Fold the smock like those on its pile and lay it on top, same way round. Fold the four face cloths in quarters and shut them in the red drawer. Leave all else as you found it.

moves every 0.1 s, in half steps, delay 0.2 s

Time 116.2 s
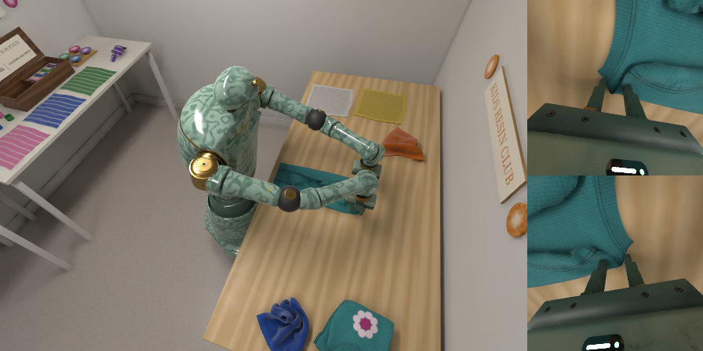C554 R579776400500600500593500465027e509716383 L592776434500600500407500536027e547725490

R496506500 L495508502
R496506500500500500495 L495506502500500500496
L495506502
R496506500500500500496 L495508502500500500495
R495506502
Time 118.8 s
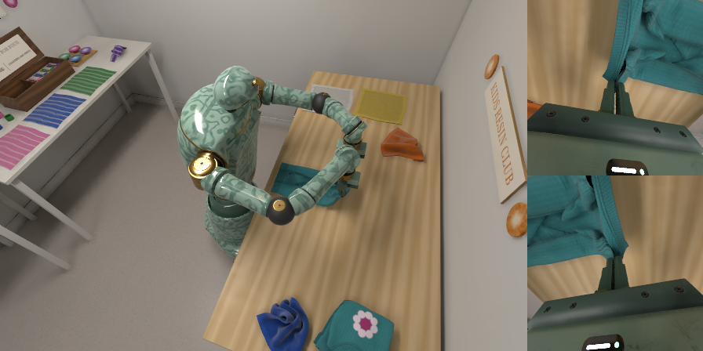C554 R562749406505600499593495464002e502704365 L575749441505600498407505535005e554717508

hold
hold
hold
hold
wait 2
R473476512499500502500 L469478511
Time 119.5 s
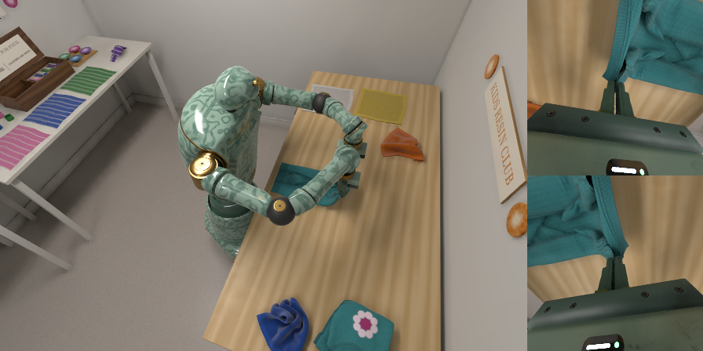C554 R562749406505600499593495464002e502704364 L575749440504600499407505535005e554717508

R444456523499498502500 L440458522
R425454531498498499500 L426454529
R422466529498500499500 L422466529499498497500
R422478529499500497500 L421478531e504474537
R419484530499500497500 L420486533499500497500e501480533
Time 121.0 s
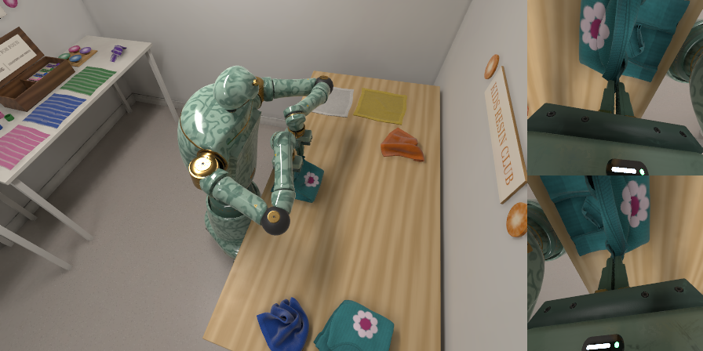C554 R512748426512599495593487466002e497708358 L525748460513599496407513535005e556707523

R463562514499500497500 L463562514
R471566511 L471566511e489564495
R480568506 L479568508500500500500e486572503
R488564503 L487564505e482568507
R493540501 L492540503
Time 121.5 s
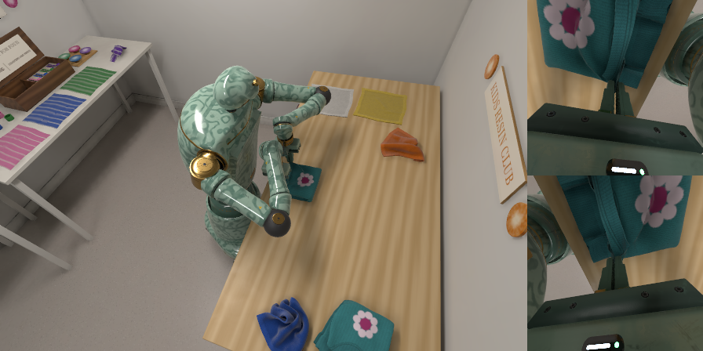C554 R502765430514599494593485466002e498719362 L514765464514599495407514534005e554718521

R497514501 L497514503
hold
hold
hold
hold
hold
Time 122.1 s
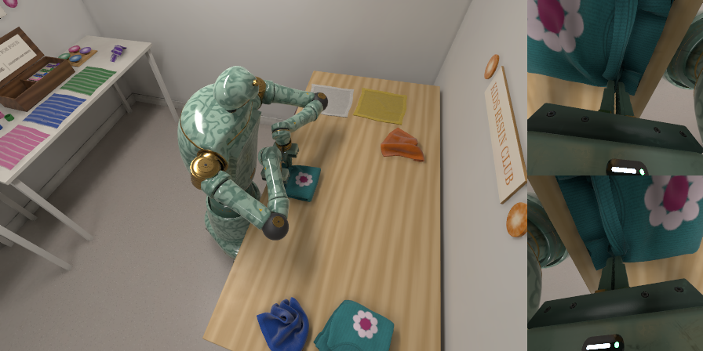C554 R501772430514599495593485466002e496725362 L513772465514599495407515534005e552728523

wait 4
R498500499500500500520 L500500500501500498517
hold
hold
hold
R499492502500500500510 L500492500500500500510
R499480502 L500480500
R500466500501500503500 L500466500500500504500
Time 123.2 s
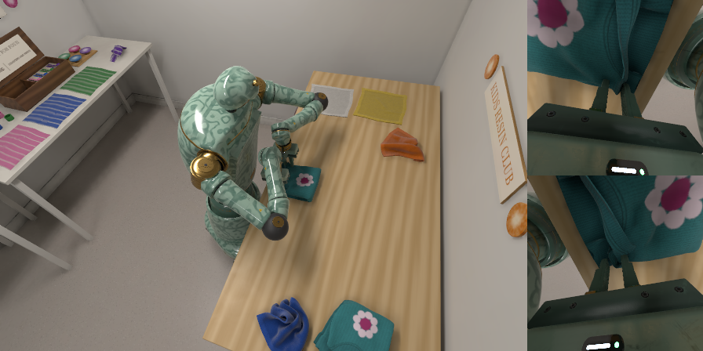C554 R501772430514599495593485466022e496725361 L513772465515599495407515534022e552728522

R502456501504500511500 L500458500503502512500
R502452501506502516504 L500454500505502518504
R500452500507502518500 L501452498507500518500
R500462500506500516500 L501462498507500514500e504474500
L500480500
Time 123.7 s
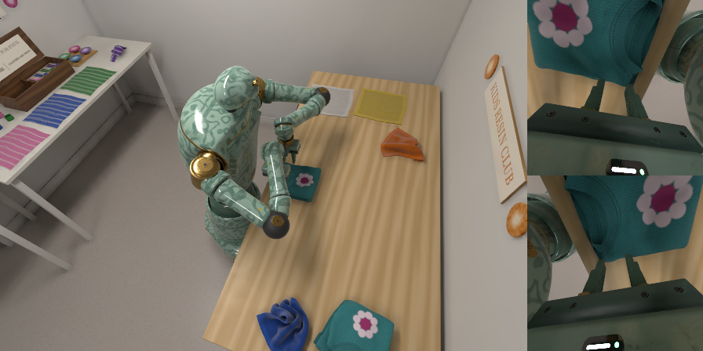C554 R501763431507600497593492465036e497721361 L514763465507600497407508535036e554720523

R500496500 L497496501501500503500
hold
L500500500
hold
hold
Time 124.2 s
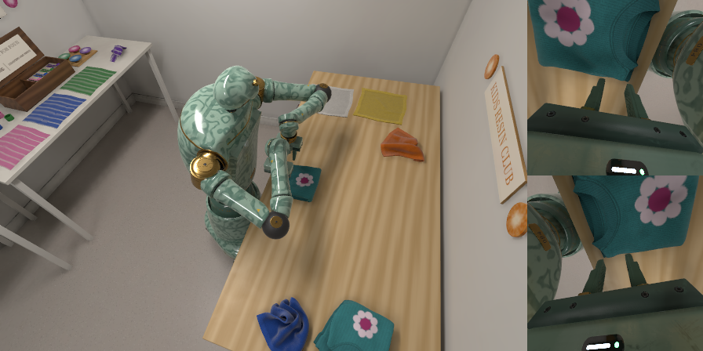C554 R501758430500600500594500465036e496719360 L514758464500600500407500536036e555716523

R528486486500500500507 L530486491500500500507
R557472470500500500515 L561472481500500500515
R569468462 L575466478
R568468464500500500507 L575466478498500499507e500488509
R567466466 L575466478e500490504
R569466467501500498508 L575468478500498500508e502486496
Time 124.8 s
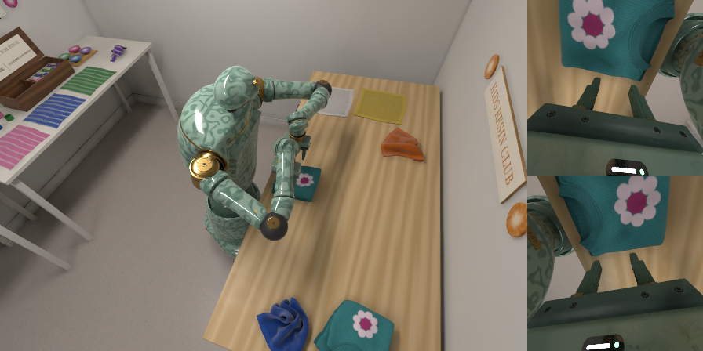C554 R511754425500600500594500465051e495714357 L524754461500600500407500536051e555713525

R570466465 L575466478e503482493
R564470464 L568468479e502484490
R539480480 L542480488
R513492495 L513492495
L500498500
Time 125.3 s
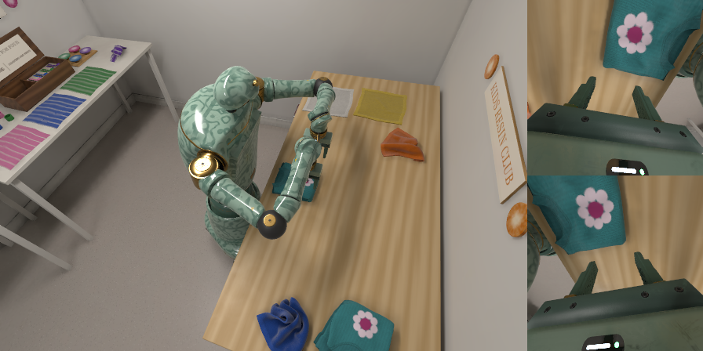C554 R529745416500600501594501465066e494706354 L544745455499600500406499535066e556709525

hold
R498502499498500499497 L498502499498500499497
R499516502496502505500 L497516497497500503500
R499530506492502508495 L496530494492500508497
R500536509492500509500 L497538492492502509500
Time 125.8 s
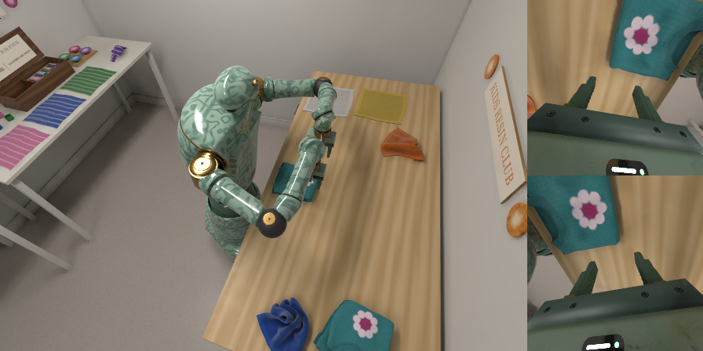C554 R531744415500600500594500465065e494705355 L546744455500600500406500535063e556709525

R499536508492500509497 L495538491492502509497
R499536506491500511500 L493536490490500509500
R499536506491500511497 L495536491490500509496
R501536507490502509500 L496538494492502509500e484556506
R499536506490502509497 L494538493492502509497
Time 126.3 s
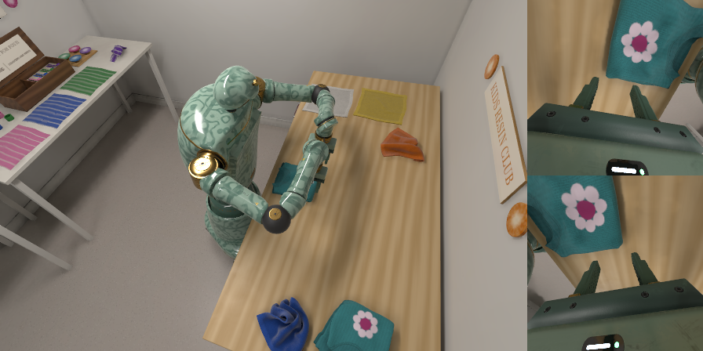C554 R531755417490599492593506464054e499707361 L545754452491599491407495536053e553723527

R499536506492500509500 L493536490492500509500
R499536506492500509500 L495536491492500509500
R500536504 L498536495493500506500
R499538502 L498538499
R500538500 L498536499
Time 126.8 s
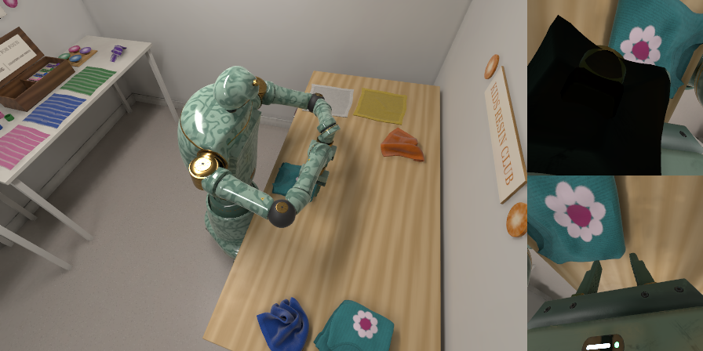C554 R531765418481597483592511463051e502711367 L544765450482597484408489537050e548736528

R498536499e495532502 L498534499
R497522501 L499522502
R499508502 L499508502
R500500500
hold
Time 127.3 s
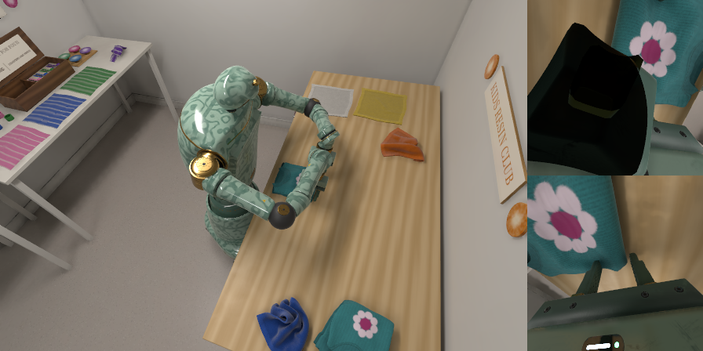C554 R531773419481597483592511463051e502716367 L544772450482597483408489537050e546740529

hold
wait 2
R500502500 L500502500
R500504500 L500504500
hold
R500504500 L498504499
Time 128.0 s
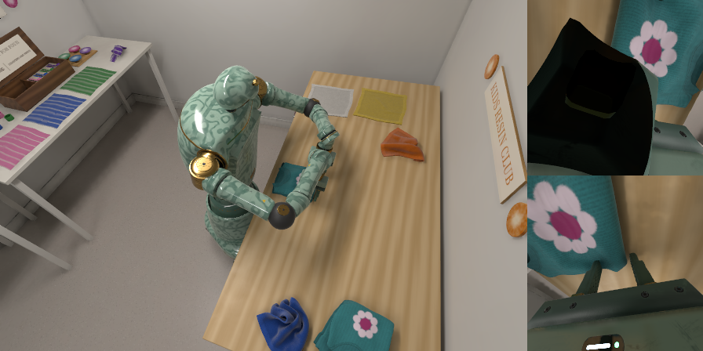C554 R531773419482597483592511463051e502716367 L544773450482597483408489537050e546741529

hold
R498504499 L499504502
L499504502
R498504499
R500504500 L498504499
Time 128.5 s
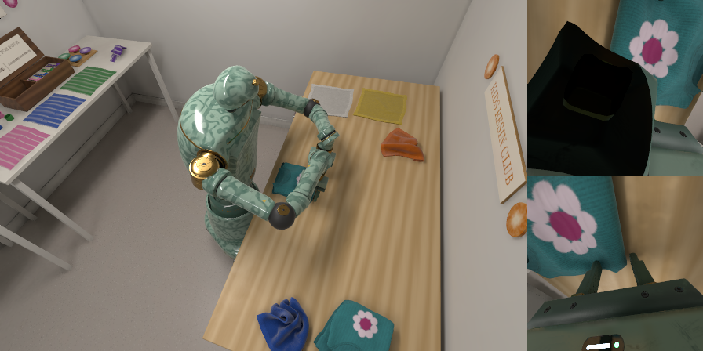C554 R531774419482597484592511463051e502717367 L544773450482597483408489537050e545741529

R500504500
R498506499 L500506500
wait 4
R500506500 L497506501
hold
R498506499500500500494 L499506502501500498495
hold
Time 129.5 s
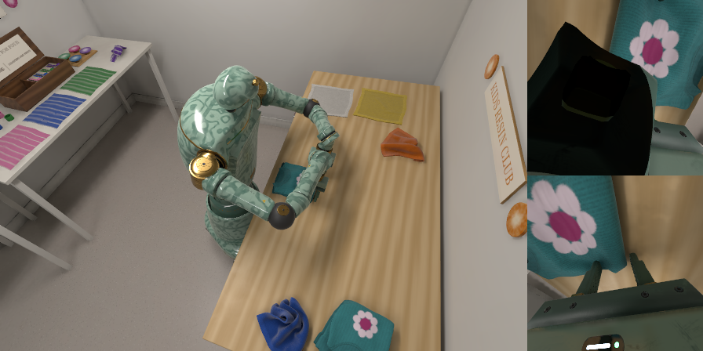C554 R531774419481597484592511463051e502717367 L544774450482597483408489537050e545741529

R496506500498500499491 L497506501500500500494
L497506501
R497506501498500499494 L497506501501500498494
R496506500 L497506503
R496506498501500498494 L497506501501500498494
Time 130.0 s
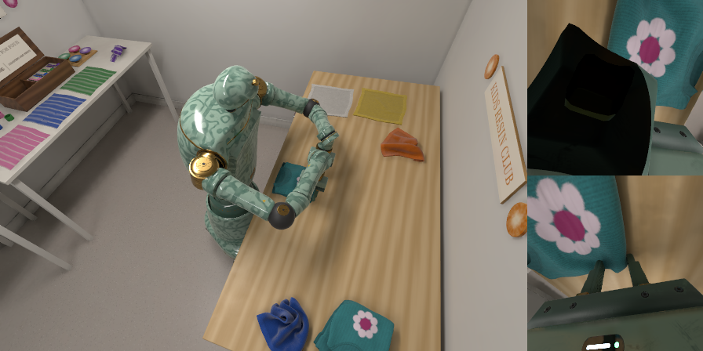C554 R531774419481597484592512463035e502717367 L543774450481597483408488537034e545741529

R496506500 L496506500
R496508500498500499493 L496506500500500500494
L495506502
R496506500500500500493 L495508502500500500493
R493506501 L495506502
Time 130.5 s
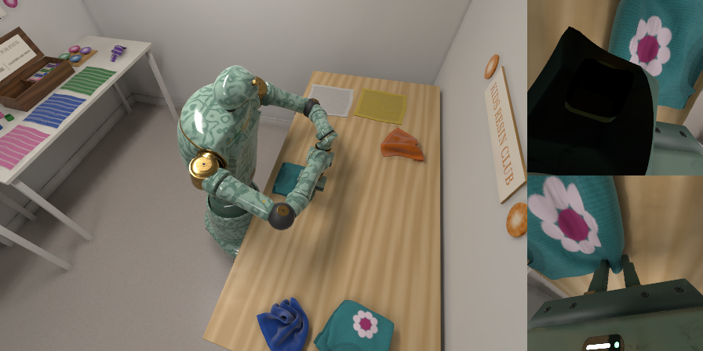C554 R530774419482597483592511463024e501717367 L543774451482597484408489537024e545741529

R493508501500500500490 L496506500500500500490
R493508501499500502490 L493508501500500500490
R493510501499500502493 L492508503500500500493
R491508500499500502493 L492506503502500501493
R490506502500500500494 L490508502502500501494
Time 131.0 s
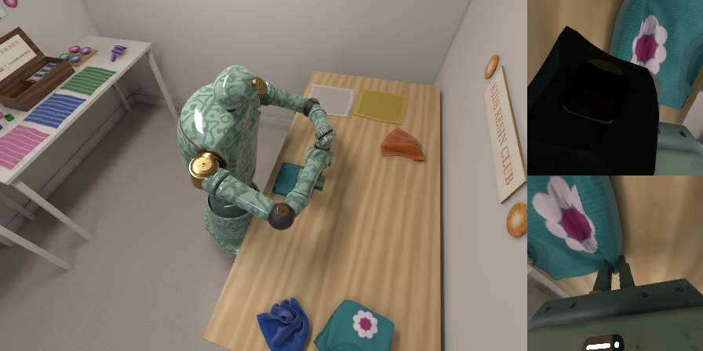C554 R529773420482597484592511463012e501717367 L542773451482597483408489537012e545741530

R491508500500500500494 L492508503500500500494
R494508499499500502494 L495506502500500500494
hold
hold
hold
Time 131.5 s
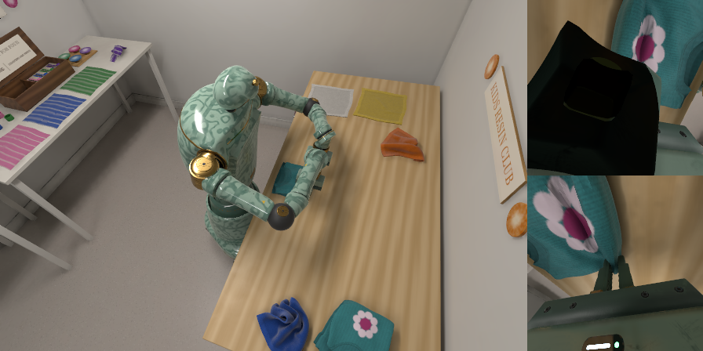C554 R528773420483597483592510463012e501717366 L541773451482597483408489537011e545741530

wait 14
R494488499 L495488502
R493468501 L492468503503502499500
R495456502 L492458503
R496452500 L495454502501500498500
R496452500501500498500 L497452501
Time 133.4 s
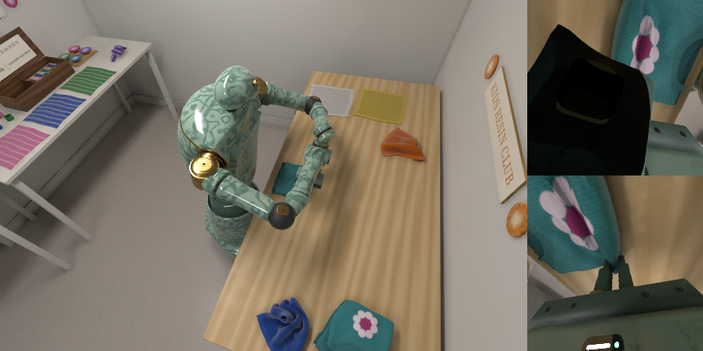C554 R528769420482597483592511463011e501715366 L540769452482597484408490538011e547738530

R497454501499500497500 L497452501499498497500
R497452501499500497500 L497452501
R497452501499500497500 L497452501499500497500e513468495
R497454501499500497500 L497452501499500497500e511470494
R497454501 L498452499500500496500
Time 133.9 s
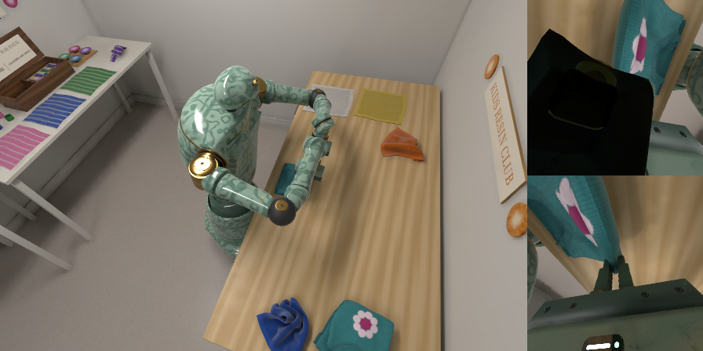C554 R527755420485597483593508463011e502705365 L539755452485597483407492537011e552727530

R497452501499498497500 L498452499500498496500
R498452499 L497454501499498497500
R501454498499500497500e497456501 L502454501497500497500
R505454498499500497500e497452503 L507452499
R507452499499500497500 L508452497499498497500
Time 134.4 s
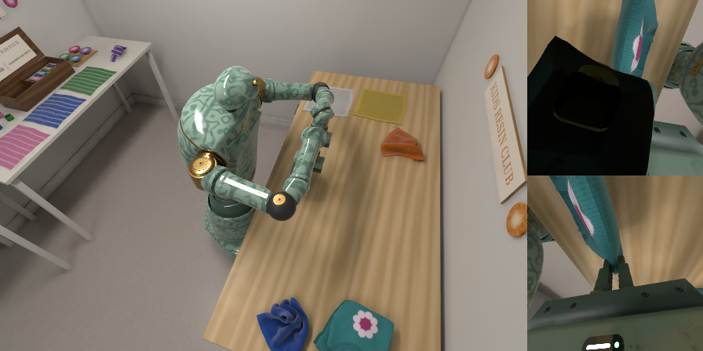C554 R527744420487597482593506464011e502698366 L539744452488598483407495536011e554718529

R508452497499500497500 L508452497499498497500
R506454496499498497500 L508454497500500496500
R505454498497498497500 L508454497498500495500
R507452499497500497500 L506454496
R510452498499500497500 L508452497499498497500e501468494
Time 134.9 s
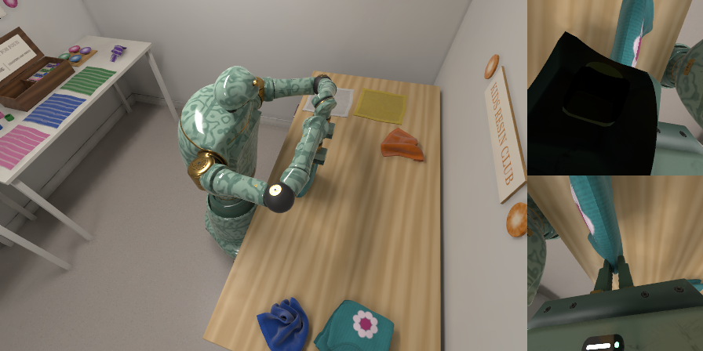C554 R529731419490598481593503464011e501687366 L541731451490598482407498536011e556708528

R516452494498498499500 L515452496498496499500
R525452489498496499500 L523452493496496498500
R529454489498496499500 L526452490496496498500
R531452489497496501500 L526452490497494501500
R532452488496494500500 L526452490497494501500
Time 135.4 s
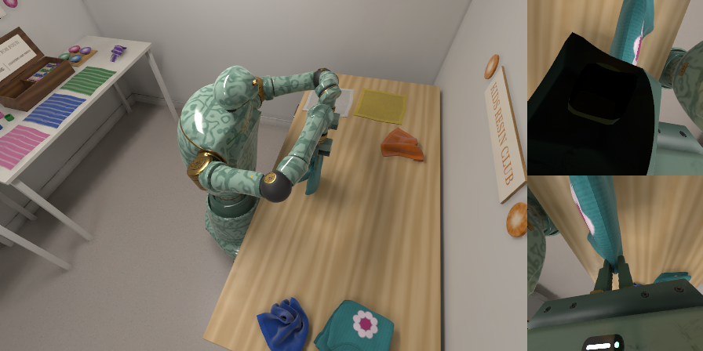C554 R534719418491597479594501466011e499676369 L545719450492598479406500534011e556699526

R529454489 L523456493496496498500
R516472494 L513472495
R503490497500498500500
L500498500500498500500
hold
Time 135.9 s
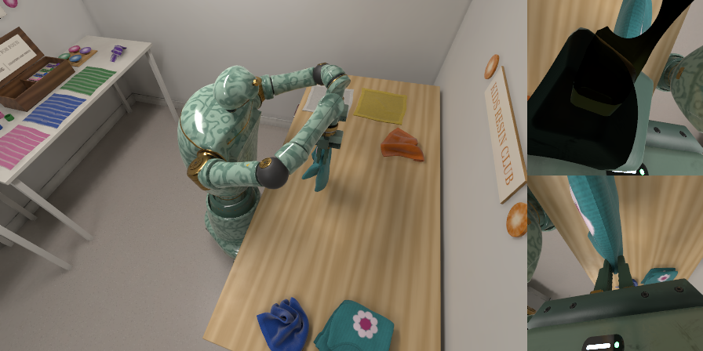C554 R540709415491597477595501469011e497666374 L551709448492597477405500531011e555691524

hold
hold
hold
hold
hold
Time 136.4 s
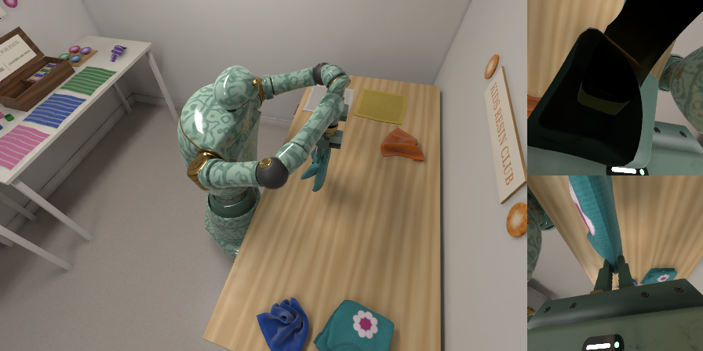C554 R540709415491597477595501469011e497666374 L551709448492597477405500531011e555691524

B501499500
B501494501
B500486502
B500477503
B501469504
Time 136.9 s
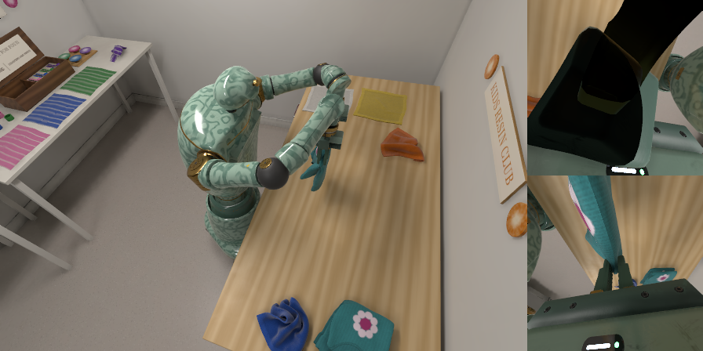C554 R540709413491597477595501469011e497666372 L551709446492597477405499530011e554691522

B502461506
B502454507
B502448508
B502442509
R498498499 B502437509
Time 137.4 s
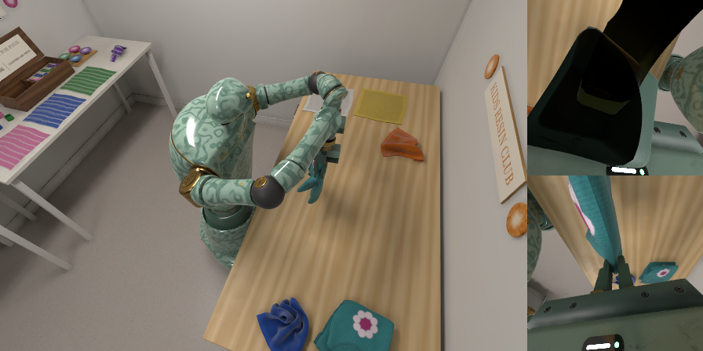C554 R535709397492597477596501471011e493667358 L545709430493597477404499529011e549691509

B502434510
B503432510
B503431510
B503431510
B503432510
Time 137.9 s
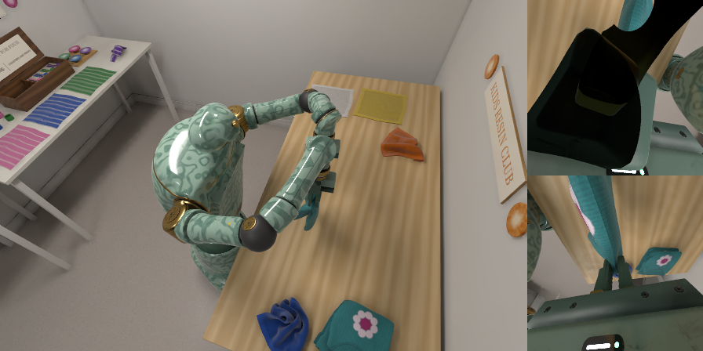C554 R527709365493597476597501475011e486666322 L535709398494597477403500525011e535691474

B502434510
B502438509
B502443509
B502449508
B502455507
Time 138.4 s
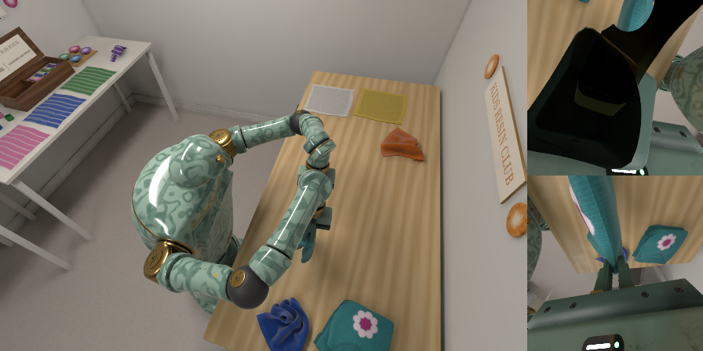C554 R520709338494597476598501478011e482667296 L528709371494597477402500522011e526691450

B501462505
B501470504
B501478503
B501487502
hold
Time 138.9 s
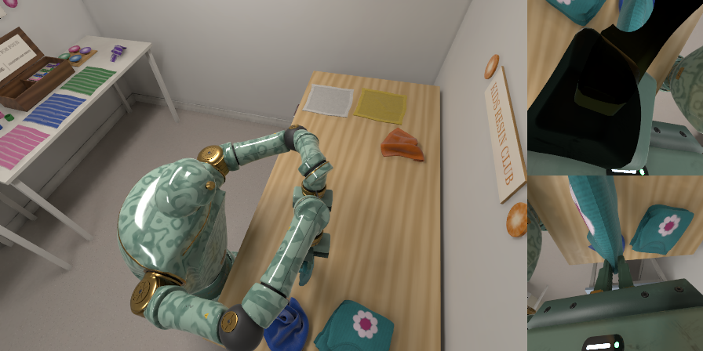C554 R517709320494597476598501480011e479667276 L523709353495597477402500520011e519691431

hold
hold
hold
hold
hold
